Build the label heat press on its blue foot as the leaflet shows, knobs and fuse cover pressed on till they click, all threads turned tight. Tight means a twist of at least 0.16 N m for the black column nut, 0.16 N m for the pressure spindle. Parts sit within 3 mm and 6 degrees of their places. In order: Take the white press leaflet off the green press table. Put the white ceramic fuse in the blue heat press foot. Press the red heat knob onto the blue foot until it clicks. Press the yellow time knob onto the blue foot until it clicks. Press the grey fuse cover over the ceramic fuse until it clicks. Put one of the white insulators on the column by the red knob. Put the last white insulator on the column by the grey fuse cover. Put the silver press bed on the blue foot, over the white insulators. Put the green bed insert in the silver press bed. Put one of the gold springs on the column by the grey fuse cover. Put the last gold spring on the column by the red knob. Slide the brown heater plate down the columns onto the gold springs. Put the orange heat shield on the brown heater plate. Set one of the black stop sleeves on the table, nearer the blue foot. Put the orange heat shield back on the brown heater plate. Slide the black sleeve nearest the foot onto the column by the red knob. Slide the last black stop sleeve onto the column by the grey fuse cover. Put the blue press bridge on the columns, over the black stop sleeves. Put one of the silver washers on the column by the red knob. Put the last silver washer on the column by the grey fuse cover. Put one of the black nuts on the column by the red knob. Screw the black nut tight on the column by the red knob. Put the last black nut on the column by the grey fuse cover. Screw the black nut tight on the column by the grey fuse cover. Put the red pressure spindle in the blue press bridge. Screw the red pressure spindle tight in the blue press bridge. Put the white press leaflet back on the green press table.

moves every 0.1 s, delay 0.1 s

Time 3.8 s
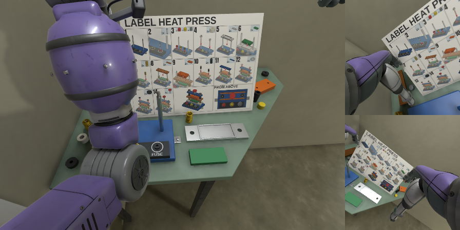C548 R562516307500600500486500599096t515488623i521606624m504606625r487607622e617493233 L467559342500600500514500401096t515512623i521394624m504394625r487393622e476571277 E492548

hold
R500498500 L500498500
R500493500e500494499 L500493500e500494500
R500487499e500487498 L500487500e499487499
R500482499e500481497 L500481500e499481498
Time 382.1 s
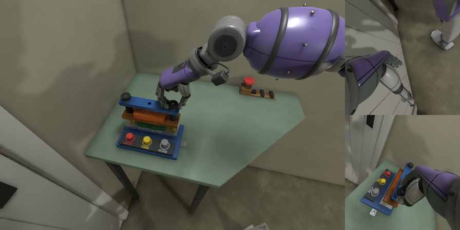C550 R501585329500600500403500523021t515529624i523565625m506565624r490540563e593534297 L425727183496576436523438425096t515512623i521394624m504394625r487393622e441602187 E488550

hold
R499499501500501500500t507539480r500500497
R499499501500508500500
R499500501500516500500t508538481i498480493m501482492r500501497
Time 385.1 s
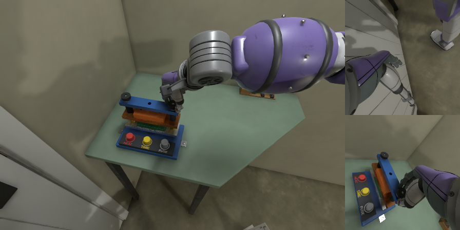C550 R501585329500600500456500590036t512521624i525570625m507574625r490542558e588534301 L425727183496576436523438425096t515512623i521394624m504394625r487393622e441602187 E488550

Ri499508500m500507500r500499505
Rm500501500
Rr500500502
hold
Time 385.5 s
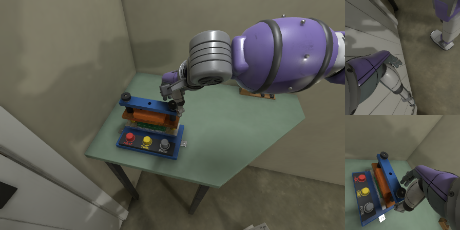C550 R501585329500600500456500590062t515508624i524585625m506585626r490540565e588534301 L425727183496576436523438425096t515512623i521394624m504394625r487393622e441602187 E488550

Rr500500501
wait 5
R500499500
R501491501
R502483502500499499500
R508483506501497497500
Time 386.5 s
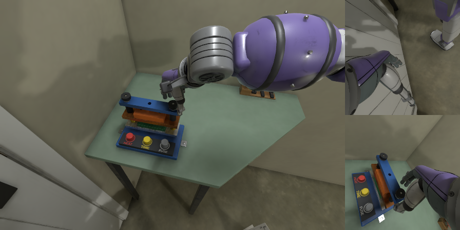C550 R501583330500600500456500590062t515508624i524585625m506585626r490540566e588534301 L425727183496576436523438425096t515512623i521394624m504394625r487393622e441602187 E488550

R517487512503496495500
R529494521504495494500
R536498526504494493500e522494485
R525500517e516495489
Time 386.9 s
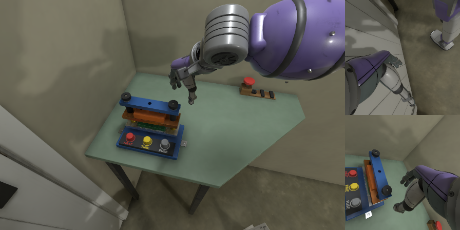C550 R512579338509599505449500586062t515508624i524585625m506585626r490540566e594530297 L425727182496576436523438425096t515512623i521394624m504394625r487393622e441602187 E488550

R510500507501499498500
R501500501
hold
R500500500
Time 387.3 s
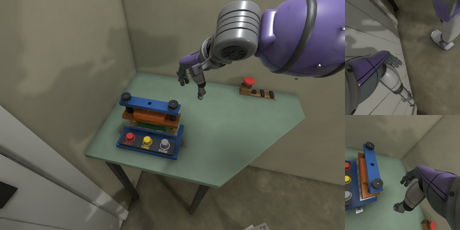C550 R515578339511599506448500585062t515508624i524585625m506585626r490540566e596529295 L425727183496576436523438425096t515512623i521394624m504394625r487393622e441602187 E488550

Rt500498501i499503501m499495498
Rt500492501i496510501m499481489
Rt500485500i494516499m499463470
Rt501483498i494516497m500466456
Ri495510498m501481463
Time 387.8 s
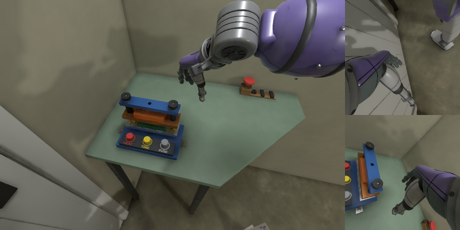C550 R515578339511599506448500585065t515497625i519598626m505554604r490540566e596529295 L425727183496576436523438425096t515512623i521394624m504394625r487393622e441602187 E488550

hold
Rm501499493
Rt500499500
Rm500500499
hold
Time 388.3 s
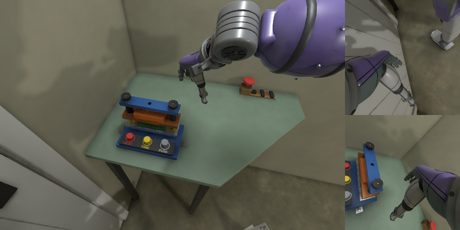C550 R515578339511599506448500585072t515488623i515605624m506543575r490540566e596529295 L425727183496576436523438425096t515512623i521394624m504394625r487393622e441602187 E488550

hold
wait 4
R518499513502497497500t500503501i500491502
R537498527504495495500t500509501i500485501
R547501533504494494500t500511501i500484501
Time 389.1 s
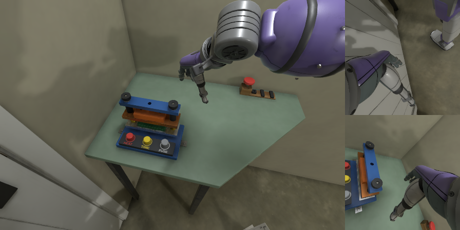C550 R520578343513599508446500584067t515489624i515600625m506544575r490540566e600529292 L425727183496576436523438425096t515512623i521394624m504394625r487393622e442602187 E488550

R546507532504495494500t500512500i500489500
R544511531504495495500t500511500e514501486
R544513531504496495500t500505500i500493500
R544515531504496495500t500518500i501480498m500500497r500500498
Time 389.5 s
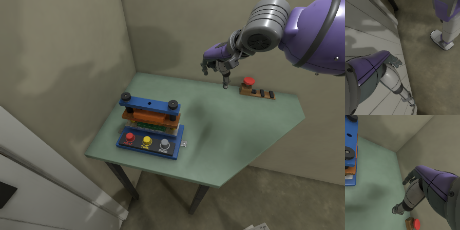C550 R537581355519597514440500580047t515503624i515586625m506544575r490540566e605530287 L425727183496576436523438425096t515512623i521394624m504394625r487393622e441602187 E488550

R544517531504496496500t500502500i500499500m500500499r499500500
R543519530504496496500t499500500i500507500m500500501r500500501
R543519530504496496500m500500502r500500501
R543521530504496495500t500498500m500500501e498504502
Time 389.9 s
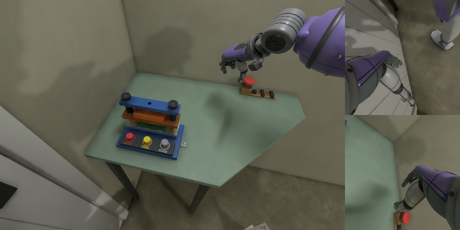C550 R558589370525595521435500576039t515509625i515583625m506544574r490540566e608533284 L425727183496576436523438425096t515512623i521394624m504394625r487393622e441602186 E488550

R542521530504496495500
R540520529505495496500
R538520526505496496500
R533518523504496496500
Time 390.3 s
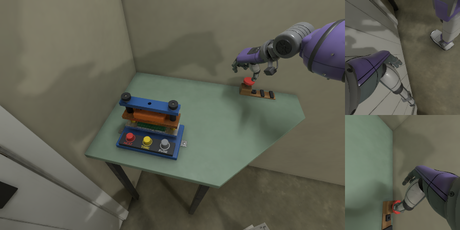C550 R574596381529592527431500572041t515508625i515585625m506544574r490540566e606535286 L425727182496576436523438425096t515512623i521394624m504394625r487393622e441602187 E488550

R525514518503497497500
R514508510502498498500
hold
hold
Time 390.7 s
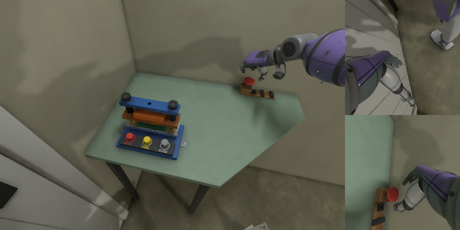C550 R585602389531589532428500569041t515508625i515585625m506544574r490540566e603539289 L425727183496576436523438425096t515512623i521394624m504394625r487393622e441602187 E488550

hold
R500505501
R500511501
R499514500501500500500
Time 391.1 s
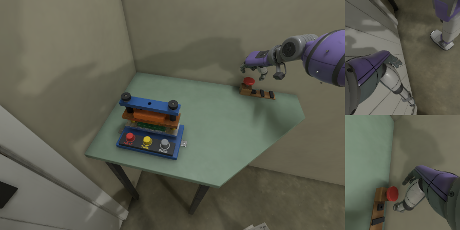C550 R585604390531589533427500569041t515508625i515585625m506544574r490540566e602540289 L425727183496576436523438425096t515512623i521394624m504394625r487393622e441602187 E488550

R500513499
R500513500
R500513500
hold
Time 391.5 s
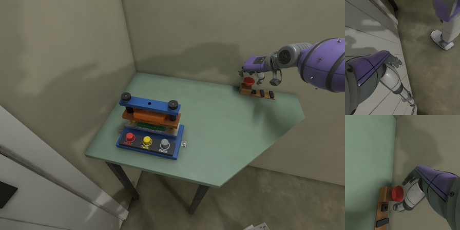C550 R585609389531589533427500569041t515508625i515585625m506544574r490540566e601542289 L425727183496576436523438425096t515512623i521394624m504394625r487393622e441602187 E488550

R500502500
hold
hold
Rt500505500i500494500
Rt500511500i500489500
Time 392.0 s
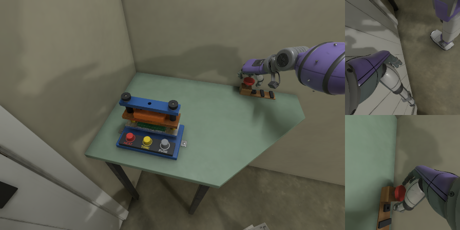C550 R585611389531589533427500569041t515509625i515585625m506544574r490540566e601543289 L425727183496576436523438425096t515512623i521394624m504394625r487393622e441602187 E488550

Rt500503500i500496500
Rt500509499i500491499m500500497r500500498
Rt500501500i500497500m500500499r500501500
Rt500503500m500500501r500500501
Rt500504500i500496500m500500501r500500501
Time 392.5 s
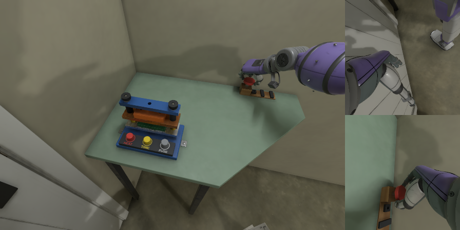C550 R585611389531589533427500569028t515517625i515576625m506544573r490541565e601543289 L425727183496576436523438425096t515512623i521394624m504394625r487393622e441602187 E488550

Rt501512498i501488498m500500498r500500497
Rt502519496i502480496m500500497r500500497
Rm500500497r500500497
Rt501520496i502479496m500500497r500500497
Rt501518496i502481496m500500497
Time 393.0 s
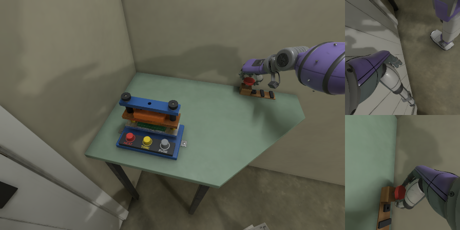C550 R585610389531589533427500569025t515519624i515574625m506544571r490540563e601543289 L425727183496576436523438425096t515512623i521394624m504394625r487393622e441602187 E488550

Rt501516497i502483497m500500497r500500497
Rt501512498i502487498m500500497r500501497
Rt500509499i501490499m500500497
R500495500t500506499i501493499m500500497r500501498
R500486500t500504499i500494499m500501499r500501499
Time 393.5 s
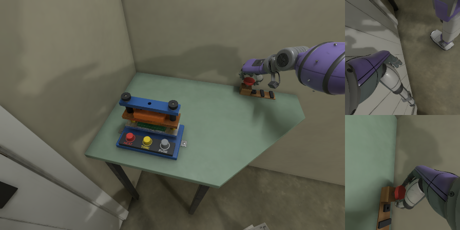C550 R585610389531589533427500569026t515518624i515575626m506544566r490541558e601543289 L425727183496576436523438425096t515512623i521394624m504394625r487393622e441602187 E488550

R500477500t500504499i500495499m500500501r500500501e505487499
R500475500i500496499m500500503r500500502
R498478499t501509499i501492499
R495483497499499500500t501513498i502488498m500500499r500500499
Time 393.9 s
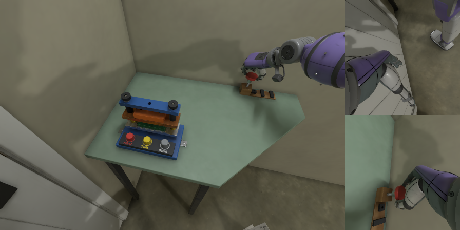C550 R585601389531589534427500569027t515517624i515575625m506544567r490542559e603538288 L425727183496576436523438425096t515512623i521394624m504394625r487393622e441602187 E488550

R486484492499496500500t501519497i502482496
R473479485500494500500m500500497r500501498
R462475479500493500500t501517497i502483496m500501498r500501498
R458475476500493500500t501514498i502486497m500501498
